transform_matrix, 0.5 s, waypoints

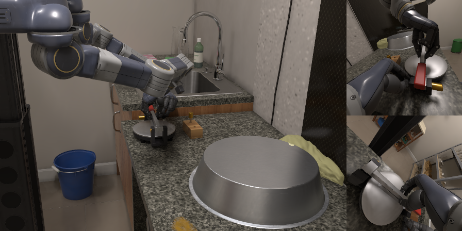R 366 233 84, 5 29 -95, -100 -1 -5, 9, tips 15 34 124, 24 57 125, 6 58 125, -10 43 56, -22 42 51. L 412 329 44, -25 -47 -85, -56 78 -27, 0, tips 16 -43 122, 24 -51 125, 5 -49 125, -10 -41 60, -22 -40 55. Base. Camera 215 -1152 617, 15 92 -36, 99 -16 1
right matrix: 0.028 -0.998 0.048 0.366 -0.956 -0.013 0.293 0.233 -0.292 -0.054 -0.955 0.084; gripper: 0.009; thumb: 0.015 0.034 0.124; index: 0.024 0.057 0.125; middle: 0.006 0.058 0.125; ring: -0.010 0.043 0.056; little: -0.022 0.042 0.051
left matrix: -0.787 -0.563 -0.252 0.412 -0.409 0.782 -0.470 0.329 0.461 -0.267 -0.846 0.044; gripper: 0.000; thumb: 0.016 -0.043 0.122; index: 0.024 -0.051 0.125; middle: 0.005 -0.049 0.125; ring: -0.010 -0.041 0.060; little: -0.022 -0.040 0.055
base: 0.000 0.000 0.000

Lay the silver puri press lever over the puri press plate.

right matrix: 0.018 -1.000 0.013 0.368 -0.956 -0.013 0.293 0.233 -0.292 -0.018 -0.956 0.079; gripper: 0.000; thumb: 0.017 0.054 0.117; index: 0.022 0.047 0.122; middle: 0.005 0.048 0.120; little: -0.021 0.041 0.052
left matrix: -0.787 -0.563 -0.252 0.412 -0.409 0.782 -0.470 0.329 0.462 -0.267 -0.846 0.044; thumb: 0.015 -0.043 0.122; index: 0.023 -0.049 0.125; middle: 0.005 -0.050 0.124; little: -0.021 -0.040 0.054
